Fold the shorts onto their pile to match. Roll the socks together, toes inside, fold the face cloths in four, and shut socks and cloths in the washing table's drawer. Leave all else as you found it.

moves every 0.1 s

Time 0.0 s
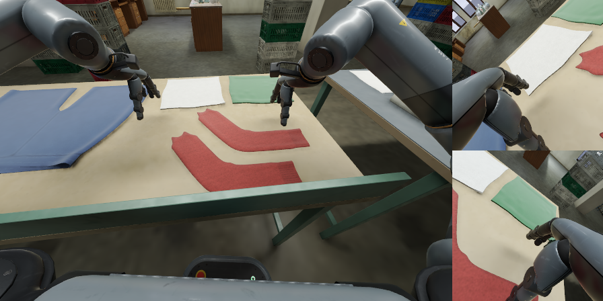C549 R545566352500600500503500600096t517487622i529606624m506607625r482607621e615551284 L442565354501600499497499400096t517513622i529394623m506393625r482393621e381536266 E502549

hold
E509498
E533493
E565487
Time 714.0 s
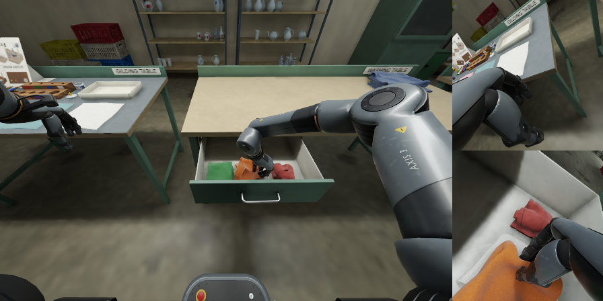C545 R541641360483598510598518493009t517528625i524553626m506553626r487548621e576538310 L386575337500600500544500410054t517489624i527418625m506418625r484418621e378537228 E500545

Rt501517496i499492498m500496498
Rt503531490i499485494m500493495
Rt505542482i498478490m500490493
Rt505543480i498476489m500489493
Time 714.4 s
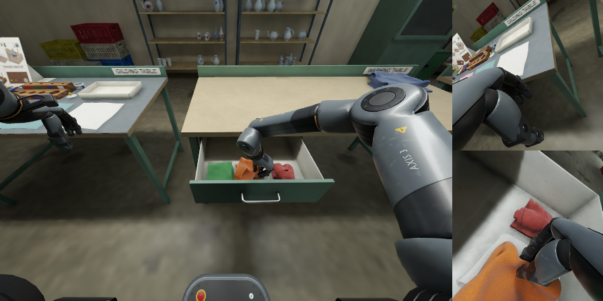C545 R541641360483598510598518493004t517532625i524551625m506553625r487548621e576538310 L386575337500600500544500410054t517489624i527418625m506418625r484418621e378537228 E500545

Ri498477489
hold
Rt505542480m500489495
R499497500
R499492500500500499500
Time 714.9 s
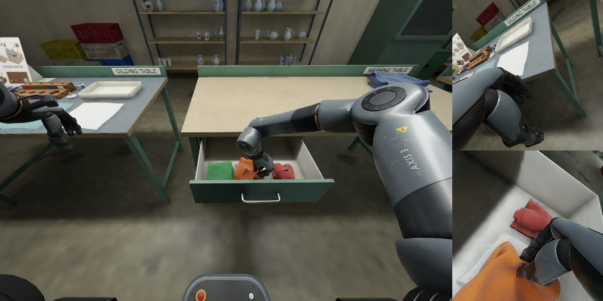C545 R541640360483598510598518493003t517532625i524551625m506553625r487548621e576538310 L386575337500600500544500410054t517489624i527418625m506418625r484418621e378537228 E500545

R498488500m500488494
R497487500500500499500
R497487500500500499500
R497486500500500499500i498477489
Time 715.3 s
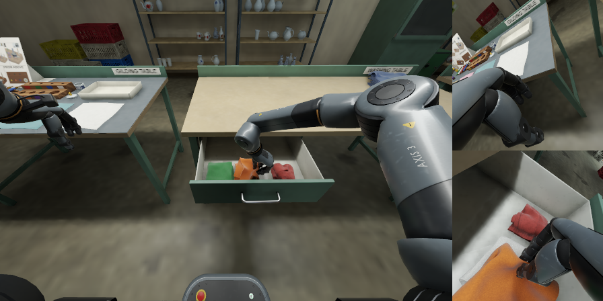C545 R540635360485598510598516493003t517532625i524551625m506553625r487548621e575535309 L386575337500600500544500410054t517489624i527418625m506418625r484418621e378537228 E500545

R496486500500500499500
R495486500500500499500
R493486500500500499500t505543480
R492487500
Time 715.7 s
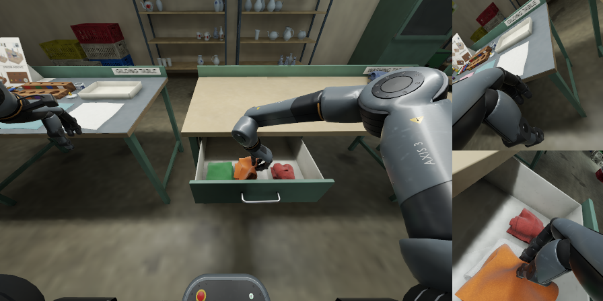C545 R537628360486599510599515493003t517532625i524550625m506553625r487548621e574532309 L386575337500600500544500410054t517489624i527418625m506418625r484418621e378537228 E500545

R492489500
R493490501500500499500
R495493501m500487494
hold
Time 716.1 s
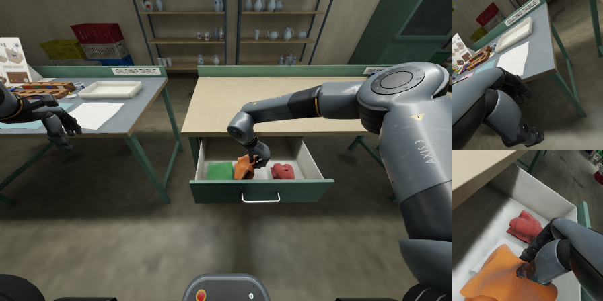C545 R534625360487599510599514493003t517532625i524550625m506553625r487548621e573530309 L386575337500600500544500410054t517489624i527418625m506418625r484418621e378537228 E500545

hold
Ri498477488
Rt505543479
R501499500
